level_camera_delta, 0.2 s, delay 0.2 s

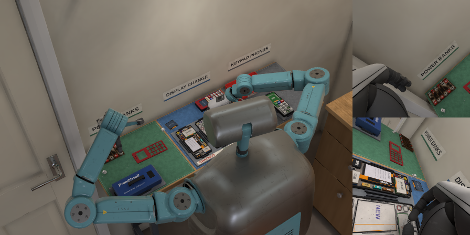R 111 1493 1328, -3 100 -2, -100 -3 9, 2, tips 18 34 106, 19 57 108, 6 44 63. L -272 1228 1014, 0 100 0, 53 0 -85, 96, tips 15 12 123, 21 -106 124, 4 -106 125. Base. Camera 1551, -3 74 67, 100 4 0

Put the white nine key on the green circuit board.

R600496530500478499498t500504498i501495497m500500501 L500500500500500500500 B500500500
